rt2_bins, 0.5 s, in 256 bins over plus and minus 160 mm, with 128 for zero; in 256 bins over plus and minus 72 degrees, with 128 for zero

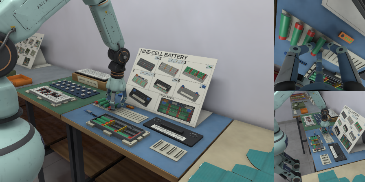R 460 58 21, -1 12 -99, 5 -99 -12, 24, tips 0 -21 148, 15 10 147, -18 10 147. Base. Camera -168 -658 442, 69 63 -34, 68 -73 2

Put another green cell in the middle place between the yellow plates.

0 123 121 145 128 127 137 244 128 132 126 128 127 126 128 127 126 128 128 128
